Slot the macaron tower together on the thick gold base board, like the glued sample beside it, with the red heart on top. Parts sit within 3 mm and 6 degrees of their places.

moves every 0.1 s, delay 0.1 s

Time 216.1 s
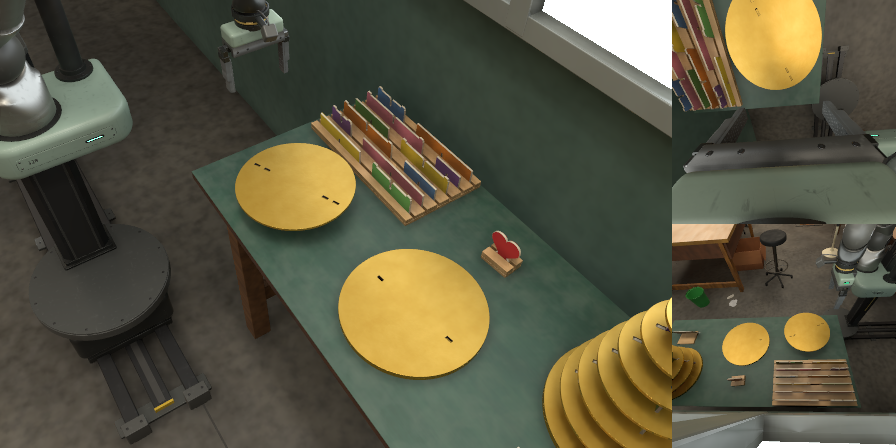C549 R461690511500600500416500446110e375602512

hold
B501500503
B503500509
B507500519
B511500528
B514500537
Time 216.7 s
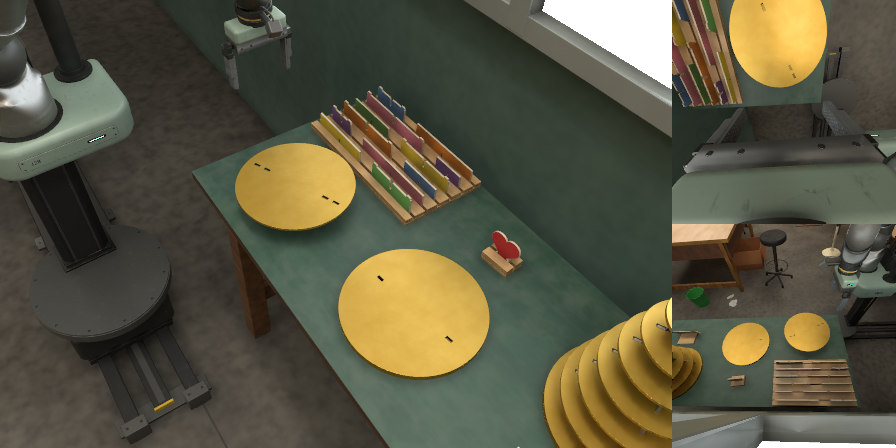C549 R463690515500600500418500443110e377602512

B518499546
B521498553
B523497559
B526495566
B528494571
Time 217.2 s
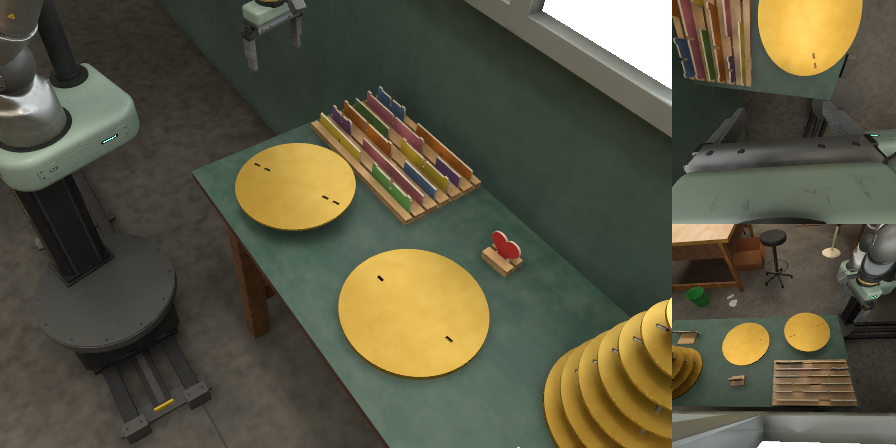C549 R469690534500600500431500428110e385602514

B530492574
B530490576
B530488578
B530486579
B529484578
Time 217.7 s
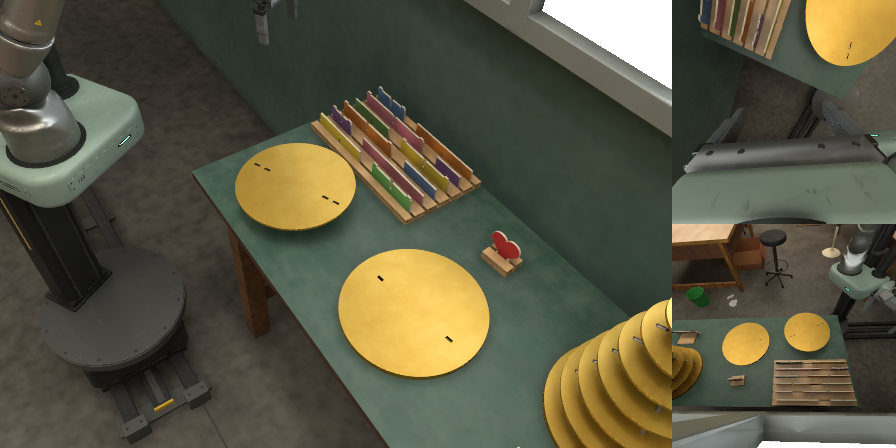C549 R468690562500600500458500409110e396602517

B526483576
B524483574
B522482570
B519482565
B516484558
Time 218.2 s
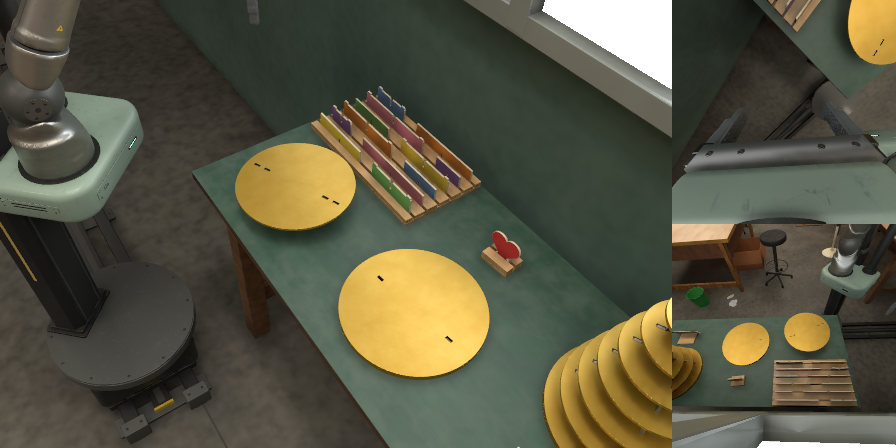C549 R456690581500600500484500401110e399602518

B513486551
B510487544
B508489536
B505494527
B501498517
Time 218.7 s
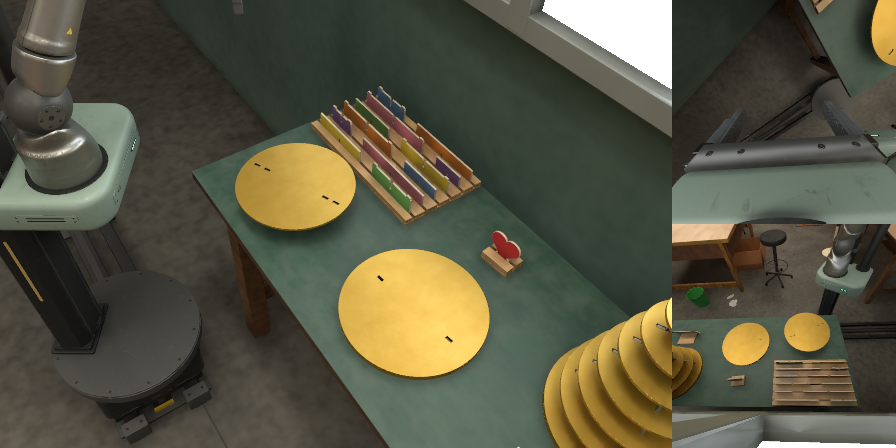C549 R445690590500600500500500400110e398602518

B499500508
hold
hold
hold
hold
hold
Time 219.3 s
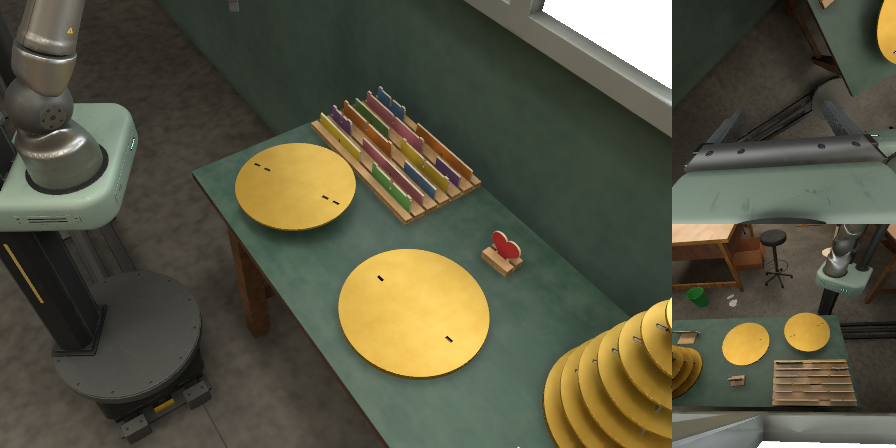C549 R443690592500600500502500400110e397602519

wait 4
R505503498500502500460
R511507494500504499460
R520513490499507499460
R527519485499510498460
R535524482499513498467
